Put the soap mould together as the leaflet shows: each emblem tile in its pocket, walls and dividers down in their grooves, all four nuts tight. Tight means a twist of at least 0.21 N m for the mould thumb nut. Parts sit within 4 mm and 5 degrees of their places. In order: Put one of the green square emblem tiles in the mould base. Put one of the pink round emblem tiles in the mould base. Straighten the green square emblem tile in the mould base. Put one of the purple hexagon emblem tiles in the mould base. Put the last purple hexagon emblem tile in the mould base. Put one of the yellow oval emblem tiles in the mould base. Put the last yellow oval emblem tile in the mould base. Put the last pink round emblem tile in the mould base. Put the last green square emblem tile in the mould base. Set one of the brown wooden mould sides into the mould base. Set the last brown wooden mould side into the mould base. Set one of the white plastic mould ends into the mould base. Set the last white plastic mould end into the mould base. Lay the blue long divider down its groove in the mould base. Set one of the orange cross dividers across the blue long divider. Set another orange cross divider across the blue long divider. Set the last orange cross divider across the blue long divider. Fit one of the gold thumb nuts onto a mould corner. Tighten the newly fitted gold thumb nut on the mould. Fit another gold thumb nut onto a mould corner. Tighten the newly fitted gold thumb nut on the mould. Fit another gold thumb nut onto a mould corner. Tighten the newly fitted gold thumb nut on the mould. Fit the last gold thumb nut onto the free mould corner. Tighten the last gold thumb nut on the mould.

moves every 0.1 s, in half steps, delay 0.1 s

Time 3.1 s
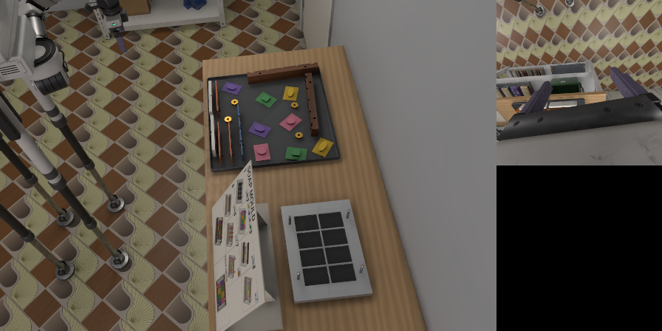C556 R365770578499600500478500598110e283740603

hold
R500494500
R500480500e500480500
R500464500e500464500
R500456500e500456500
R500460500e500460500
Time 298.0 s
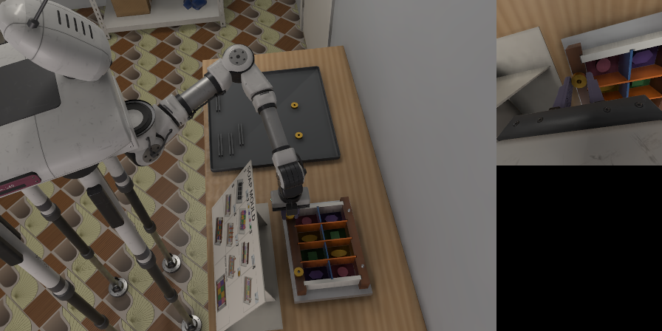C556 R511816414499600499600501506027e478726493

R497500501502582501500
R497500501502600501500
R499500502502608501500
R499500502502610501500
R500500500502610501500
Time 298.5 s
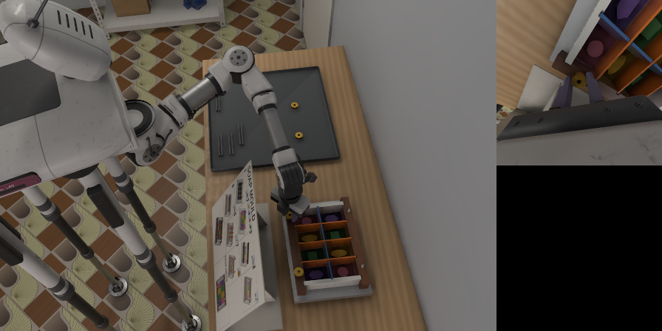C556 R511816414499600500578501438027e478727493

R500500500503608499500
R500500500503608499500
R500500500502608501500
R500500500502608501500
R500500500503608499500
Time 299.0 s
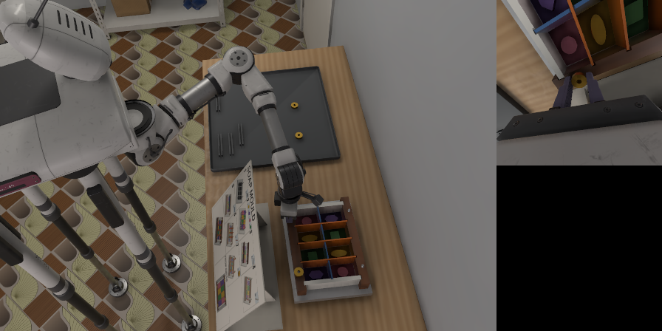C556 R511816415500600500479500402027e478728494

R500500500503610499500
R501500498503610499500
R501500498503608499500
R501500498503608499500
R501500498501608498500
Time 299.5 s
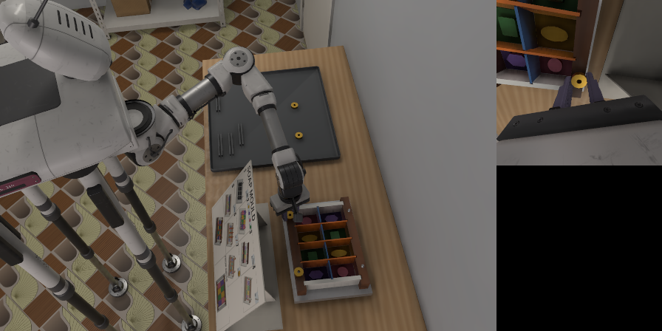C556 R511817415500600500406500466027e478729494

R501500498501606498500
R499500497501592498500
R499500497501566498515
R499500497501512498508
R499500497499460497500
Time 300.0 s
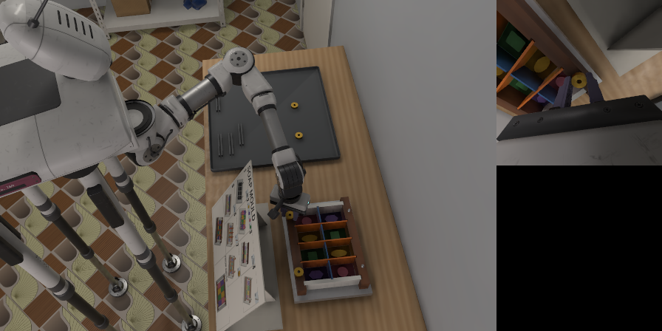C556 R511817415500600500409500541027e478729494

R498500499498422499500
R499500502498400499500e499504502
R502500501500392500500
R500500500500392500500
R500500500498392499500
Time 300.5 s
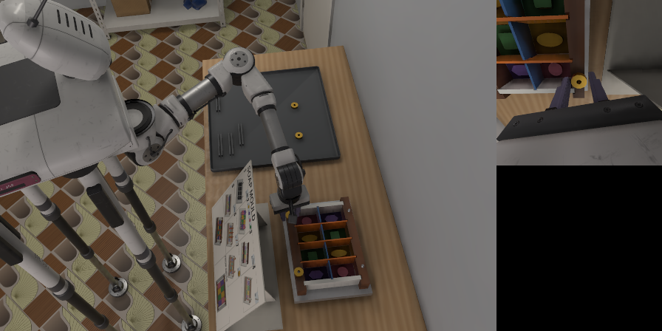C556 R511817414501600501407501463035e478729494

R500500500498392499500
R500500500500392500500
R500500500500392500500
R500500500498392499500
R500500500498392499500
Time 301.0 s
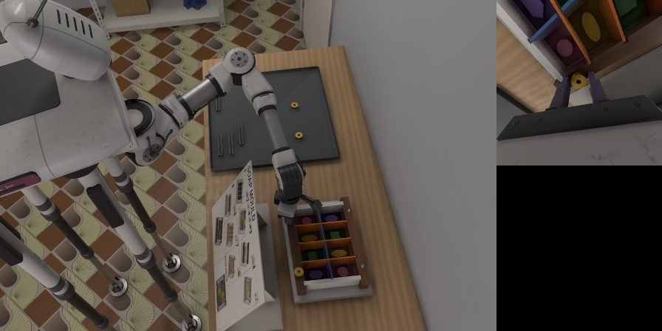C556 R511817414500600501482501402035e479729493

R500500500498392499500
R500500500500392500500
R500500500499392502500
R500500500497392501500
R500500500498390499500
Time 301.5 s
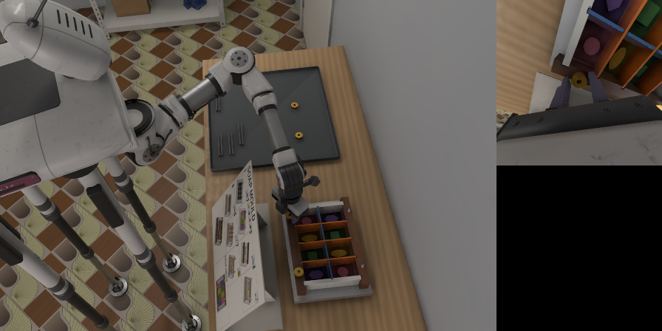C556 R511817414499600500573501432035e479728493

R500500500500394500484
R500500500500410500500
R500500500500430500500
R500500500500460500500
R498500499
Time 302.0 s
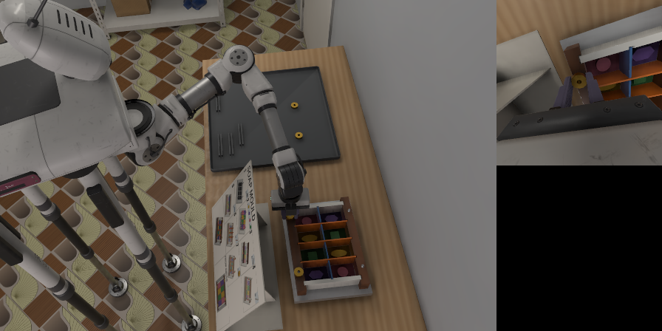C556 R511817415499600500600501503026e478726493

hold
R498500499500500500493
hold
R498500499500502500504
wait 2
R498500499500528500500
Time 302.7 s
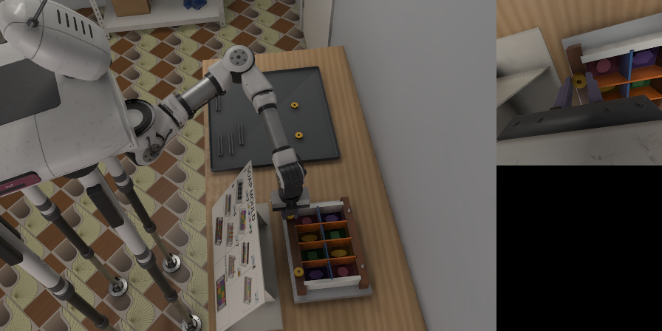C556 R511817415499600500600501509025e478726493

R498500499500556500500
R498500499500582500500
R498500499500600500500
R498500499502610501500
R498500499502610501500
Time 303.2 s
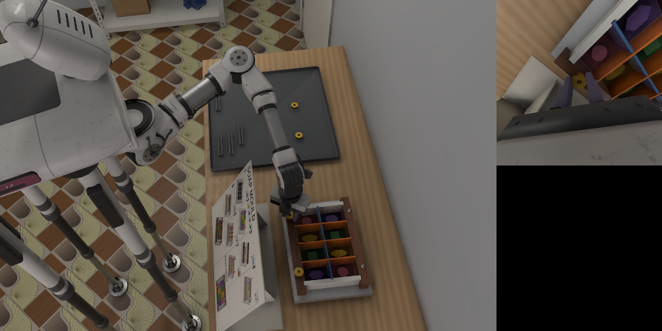C556 R511817415499600500584501446025e478727493

R498500499502610501500
R498500499500610500500
R500500500500612500500
R500500500502612501500
R500500500503610499500
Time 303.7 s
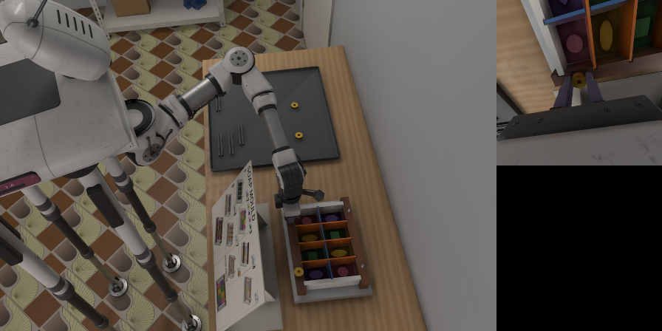C556 R511817415500600500498500400025e478728493

R500500500503608499500
R500500500503608499500
R500500500503608499500
R500500500503610499500
R500500500503610499500
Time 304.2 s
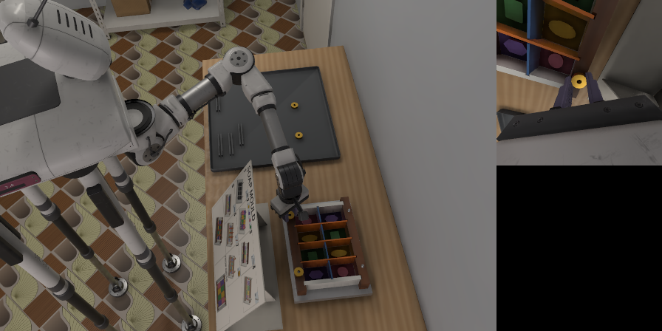C556 R511817415500600500415500448025e478729494

R500500500503608499500e499508502
R500500500503604499500
R498500499503590499500
R498500499501566498514
R498500499501514498510
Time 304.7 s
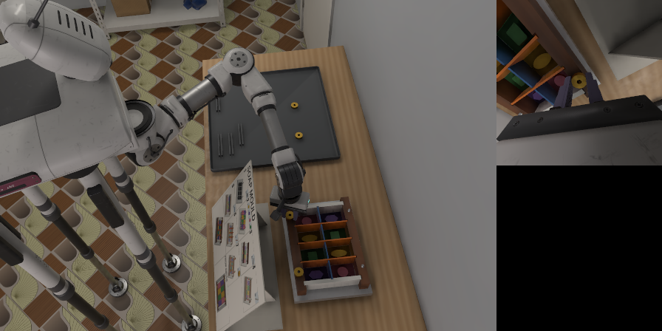C556 R511817415500600500405501530025e478730495

R498500499500460500500
R500500500500420500500
R502500501500400500500
R502500501500394500500
R500500500498392499500
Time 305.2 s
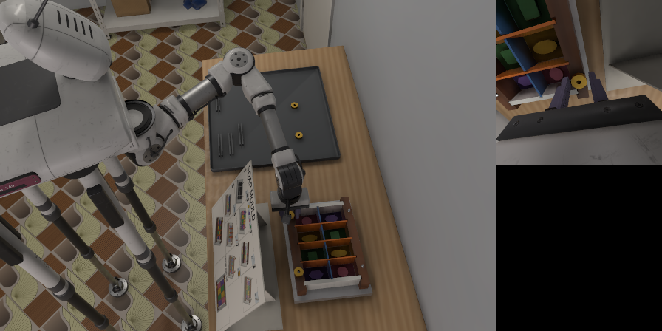C556 R511817414500600501402501482035e478730494

R500500500498392499500
R500500500500392500500
R500500500500392500500
R500500500498392499500
R500500500498392499500
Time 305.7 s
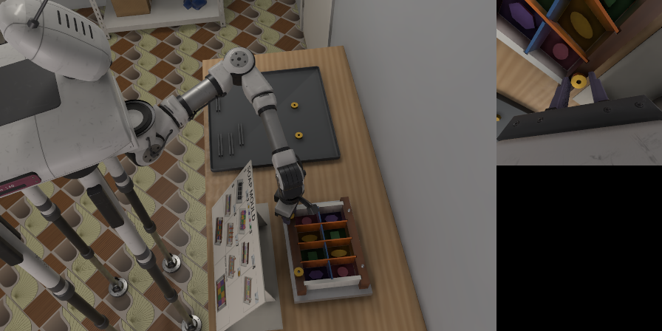C556 R511817414500600501462501407035e479729493

R500500500500392500500
R500500500500392500500
R500500500498390499500
R500500500498390499500
R500500500499392502500
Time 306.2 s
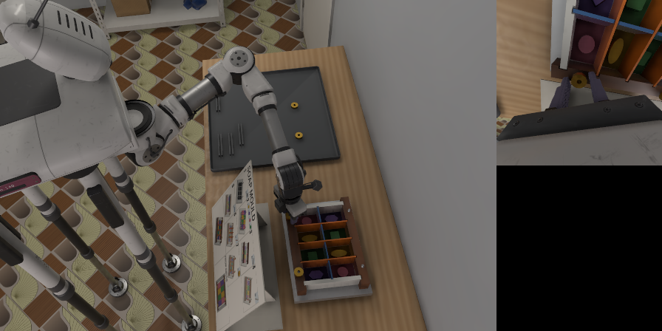C556 R511817415500600500559501419035e478728493

R500500500499392502500e499500504
R500500500500396500484
R500500500500410500500
R500500500500430500500
R500500500500460500500
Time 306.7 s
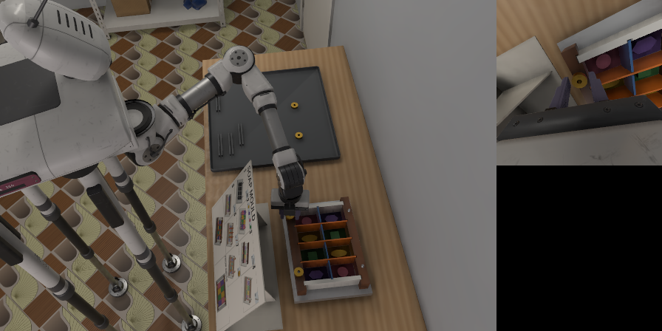C556 R511817414499600500600501490035e478727493

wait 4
R498500499500500500490
hold
hold
R498500499500526500500
R498500499500556500500
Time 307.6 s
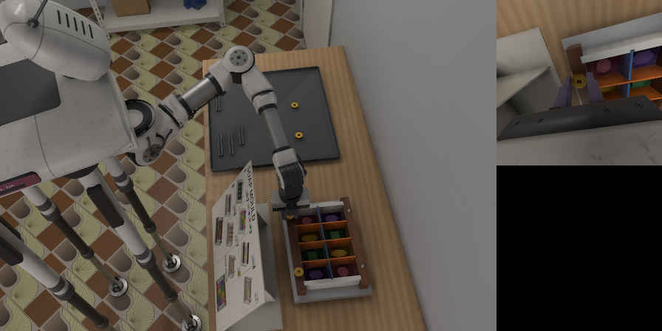C556 R511817415499600500600501508027e478726493

R498500499500584500500
R498500499500600500500
R498500499500608500500
R498500499500610500500
R498500499502610501500
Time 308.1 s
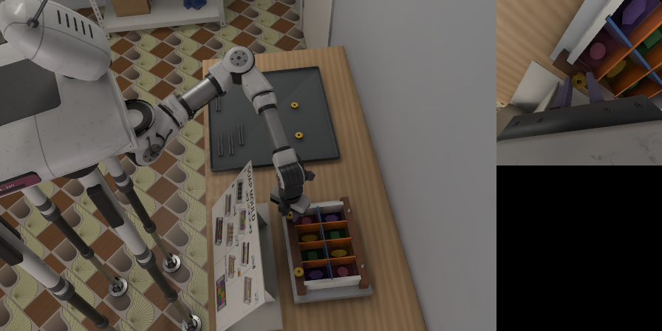C556 R511817415499600500578501438027e478728493

R500500500503610499500
R500500500501610498500
R500500500502610501500
R500500500502608501500
R500500500503608499500
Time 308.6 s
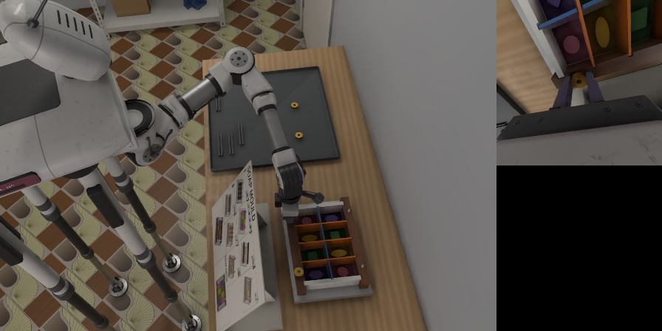C556 R511817415500600501488501401027e478728493

R500500500503608499500
R500500500503608499500
R500500500503608499500
R500500500503610499500
R500500500501610498500
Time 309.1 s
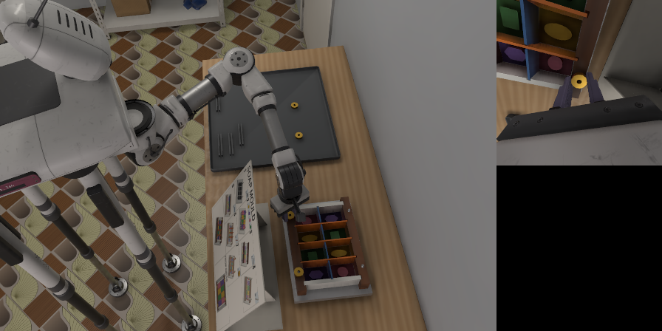C556 R511817415500600500410500457027e478729494

R501500498501606498500
R499500497501590498500
R499500497501564498515
R498500499501512498508
R498500499498460499500
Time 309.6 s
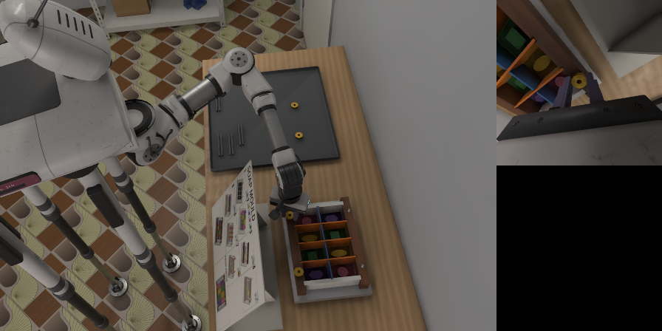C556 R511817415500600500408500540027e478729494

R498500499498422499500
R500500500498400499500e500504500
R502500501500392500500
R500500500500390500500
R500500500500392500500
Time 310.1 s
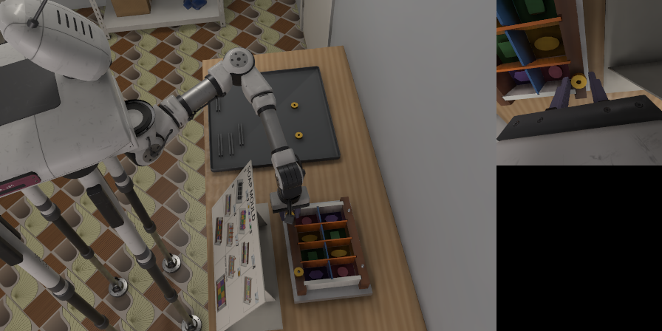C556 R511817415500600500404500472035e478730494

R500500500498392499500
R500500500498392499500
R500500500500392500500
R500500500500392500500
R500500500498392499500
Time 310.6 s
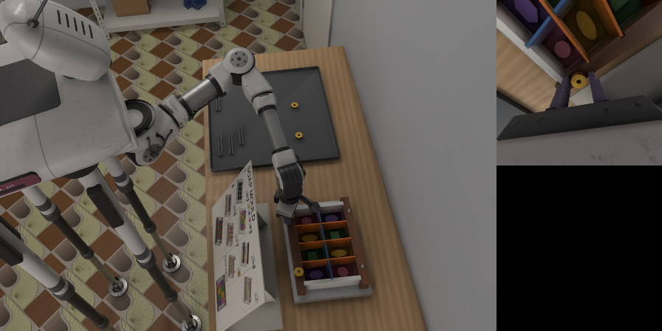C556 R511817415500600501472501404035e479729493

R500500500498392499500
R500500500500392500500
R500500500500392500500
R500500500498390499500
R500500500497390501500e499504502
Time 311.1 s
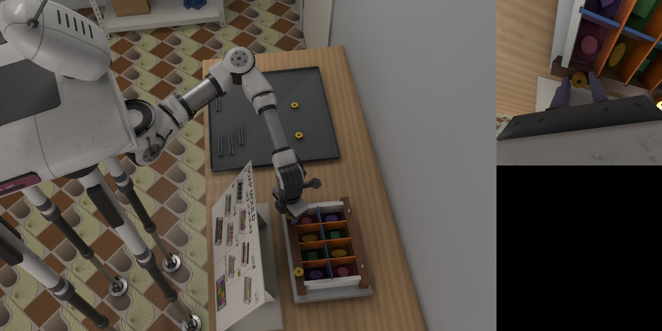C556 R511817414499600501566501425035e479728493

R500500500499394502484
R500500500500410500500
R500500500500432500500
R500500500500462500500
R500500500500486500500
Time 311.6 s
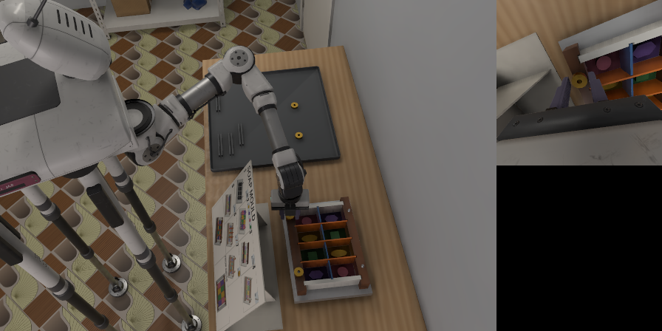C556 R511817414499600500600501502028e478727493

hold
hold
R498500499500500500493
R498500499500500500504
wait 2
R498500499500528500500
R498500499500558500500
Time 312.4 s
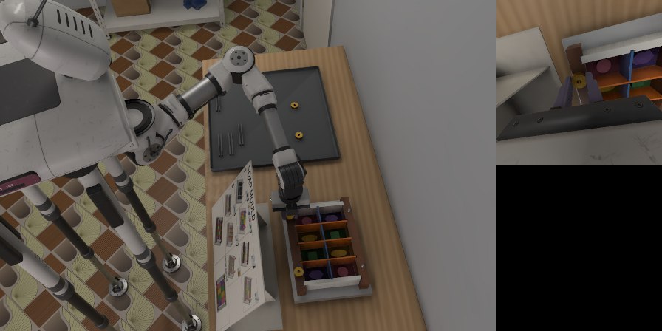C556 R511817414499600500600501507025e478727493

R498500499500582500500
R498500499502600501500
R498500499502608501500
R500500500500610500500
R500500500500610500500
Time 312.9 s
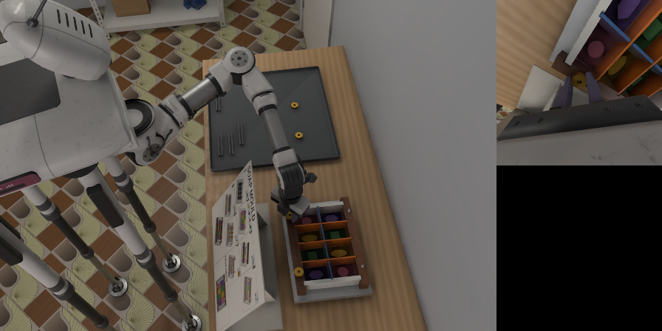C556 R511817414499600500572501430025e479728493

R500500500501610498500
R500500500501610498500
R500500500503608499500
R500500500503608499500
R500500500502608501500
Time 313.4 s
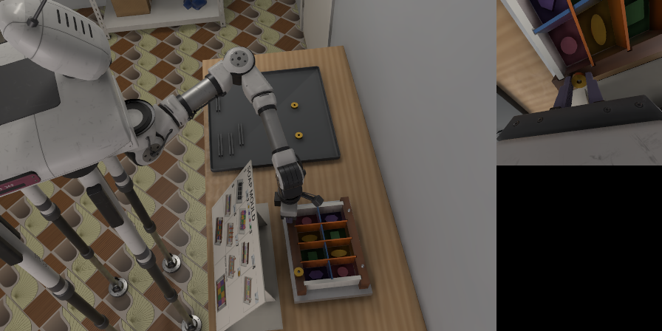C556 R511817415500600501478501402025e478728494

R500500500502610501500
R500500500503610499500
R500500500503608499500e499508502
R501500498503608499500
R501500498503608499500
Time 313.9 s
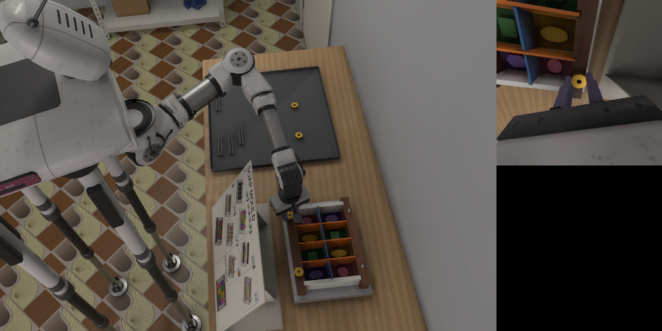C556 R511817415500600500406500466025e478730494

R501500498503606499500
R499500497501592498500
R499500497501566498515
R499500497501512498510
R499500497500460500500
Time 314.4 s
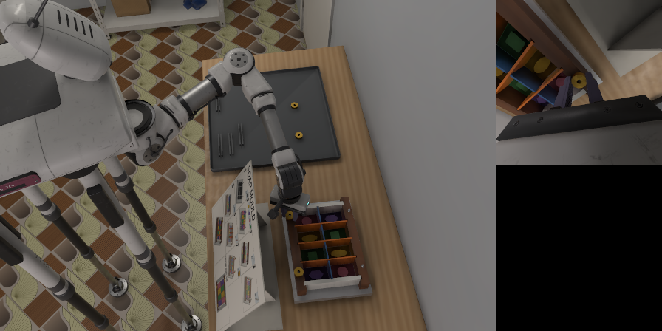C556 R511817415501600500409501541025e478730494

R498500499498422499500
R498500499498400499500
R499500497500390500500
R499500497500388500500
R499500497498390499500
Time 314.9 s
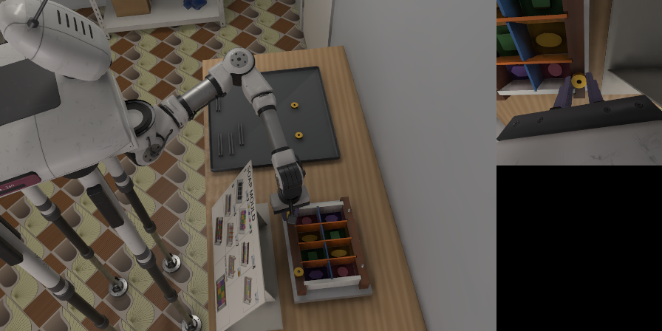C556 R511817415501600501403501474025e478730494

R499500502498390499500
R499500502498390499500
R500500500500392500500
R500500500500392500500
R500500500498392499500
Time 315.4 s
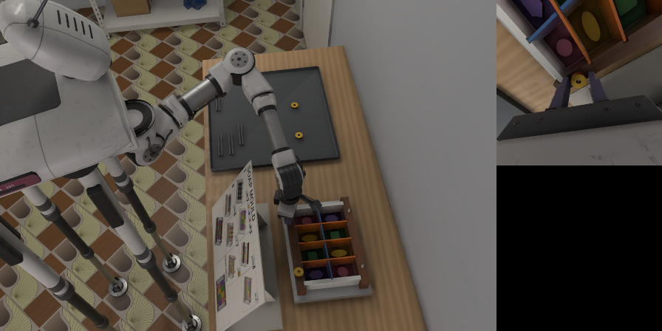C556 R511817414500600501481501402035e479729493

R500500500498392499500
R500500500499392502500
R500500500499392502500
R500500500500392500500
R500500500498392499500
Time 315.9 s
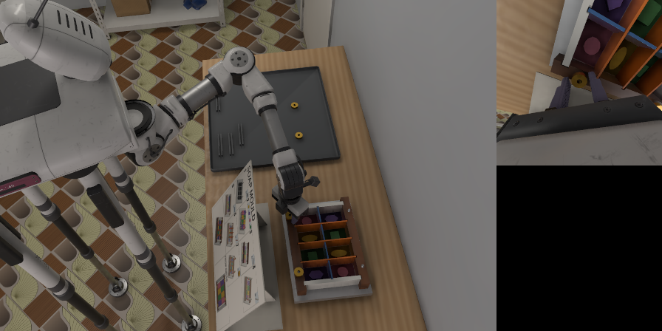C556 R511817415499600500573501432035e479728493

R500500500498394499484e500504500
R500500500500410500500
R500500500500430500500
R500500500500460500500
hold
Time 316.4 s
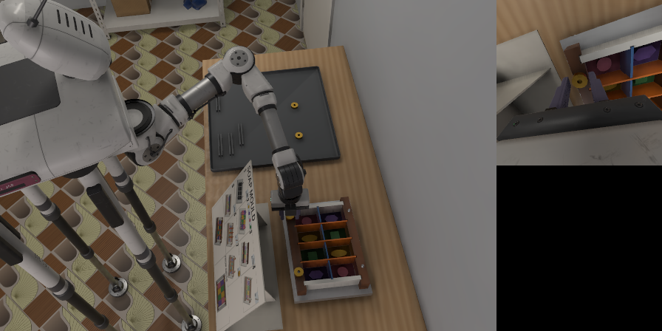C556 R511817414499600500600501506030e478728493

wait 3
R498500499500500500490
hold
hold
R498500499500528500500
R498500499502558501500
R497500501502584501500
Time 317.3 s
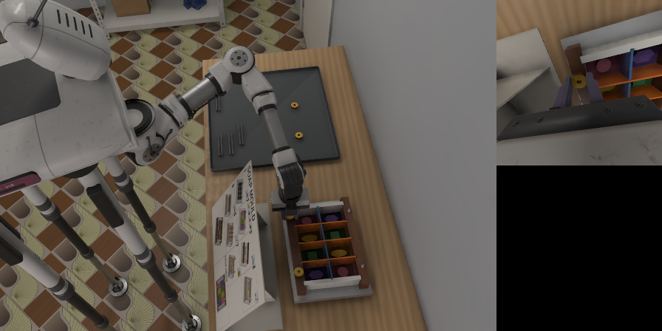C556 R511817414500600500600500501026e478728493

R497500501502600501500
R498500499502608501500
R500500500502610501500
R500500500502610501500
R500500500502610501500
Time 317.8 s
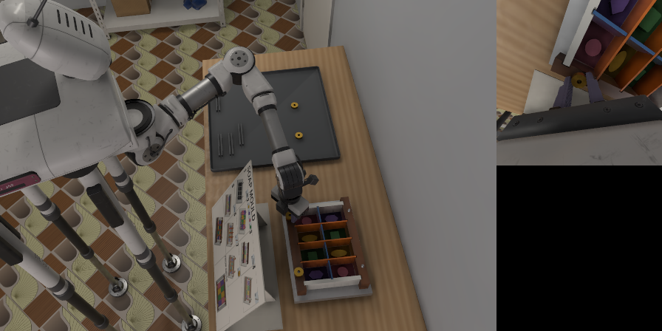C556 R511817414500600500563500423026e478728493

R500500500502610501500
R500500500502608501500
R500500500503608499500
R500500500503608499500
R500500500503608499500
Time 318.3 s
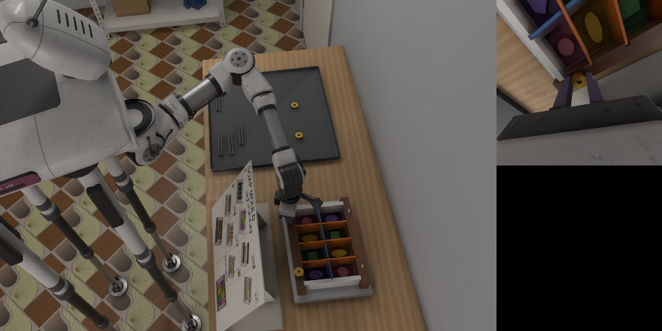C556 R511817415500600500468500405026e478729494

R500500500503610499500
R501500498503610499500
R501500498503608499500
R501500498501608498500
R501500498501606498500
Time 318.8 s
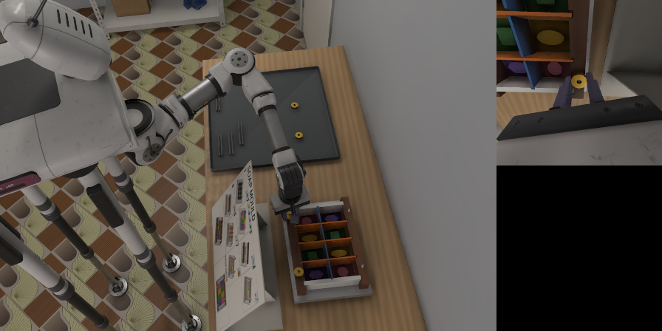C556 R511817415500600501403500477026e478729494

R499500497501592498500
R499500497501566498515
R499500497498512499509
R499500497498460499500e499508502
R499500497498422499500
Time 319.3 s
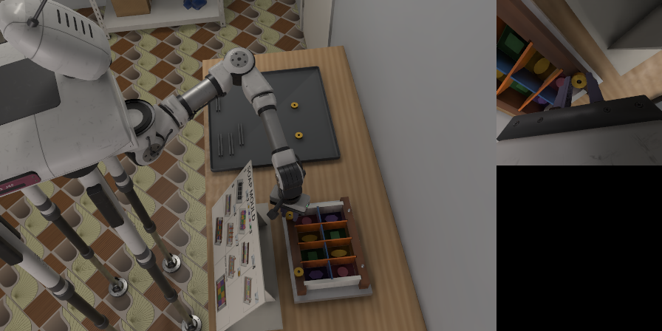C556 R511817415500600500408500540026e478729494

R500500500498400499500
R501500503498392499500
R499500502500390500500
R500500500500392500500
R500500500500392500500
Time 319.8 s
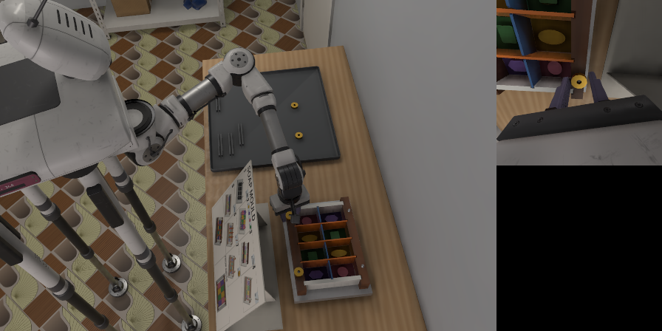C556 R511817415500600501411501455035e478730494

R500500500498392499500
R500500500498392499500
R500500500500392500500
R500500500500392500500
R500500500498392499500
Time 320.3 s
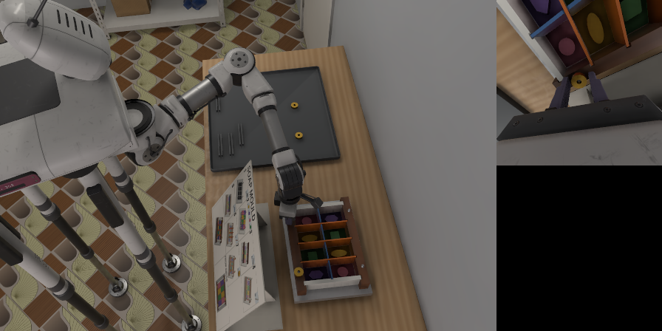C556 R511817415500600501490501400035e479729493

R500500500498390499500
R498500499499390502500
R500500500499392502500
R500500500498392499500
R500500500498394499483
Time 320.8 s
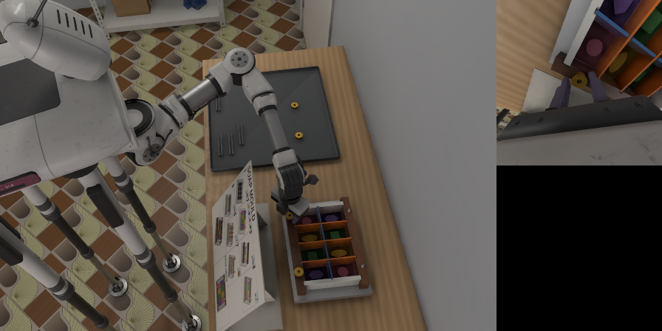C556 R511817414499600501573501432035e479729493

R500500500500410500500
R500500500500432500500
R500500500500462500500
R498500499500486500500
hold
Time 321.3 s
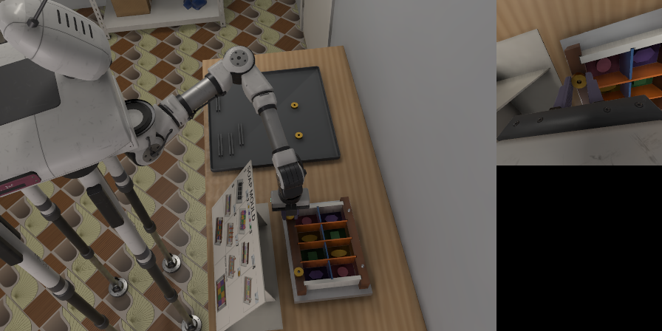C556 R511817415500600500600500506025e478727493

hold
R498500499500500500504
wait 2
R498500499500528500500
R498500499500558500500
R498500499502584501500
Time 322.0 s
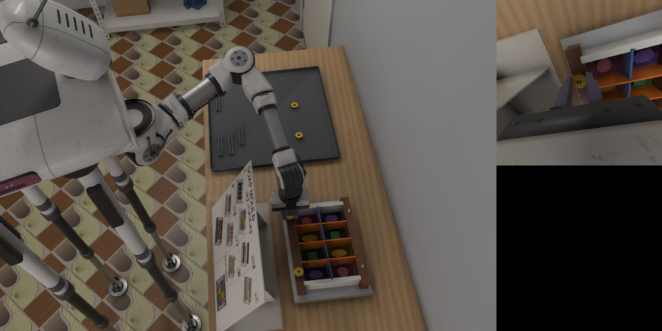C556 R511817415500600500600500501025e478727493

R498500499502602501500
R498500499502610501500
R498500499502610501500
R498500499502610501500
R500500500502610501500
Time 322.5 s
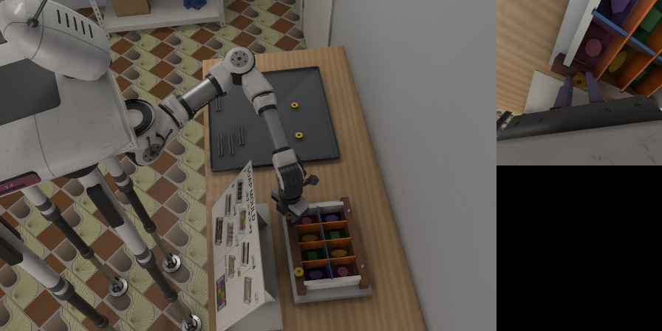C556 R511817415499600501564501423025e479728493

R500500500502610501500
R500500500502610501500
R500500500502610501500
R500500500502610501500
R500500500503608499500
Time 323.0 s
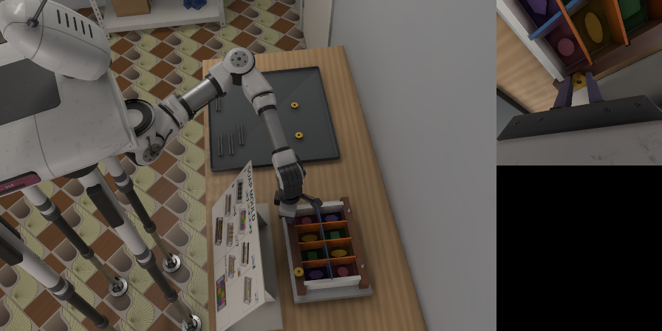C556 R511817415500600500468500405025e478729494

R500500500503608499500
R500500500503608499500
R500500500503608499500
R500500500503608499500e499506502
R501500498503606499500
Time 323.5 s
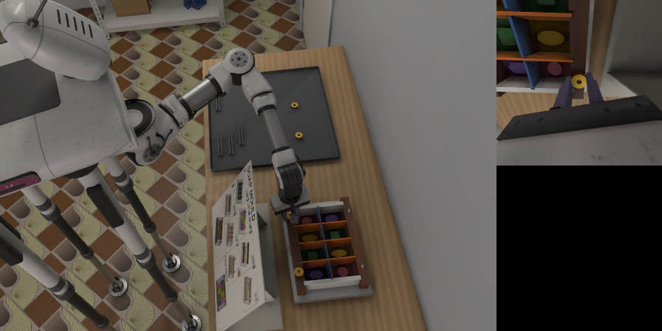C556 R511817415500600500403500477025e478729494

R499500497501592498500
R498500499501566498514
R498500499501514498510
R498500499501460498500
R498500499500422500500
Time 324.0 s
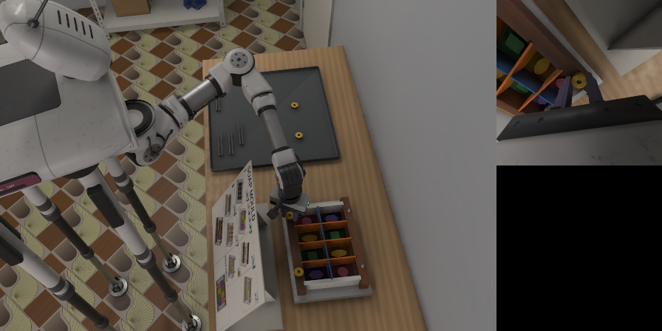C556 R511817415500600500408500540025e478730494

R500500500498400499500
R502500501498392499500
R500500500500392500500
R500500500500392500500
R500500500500392500500
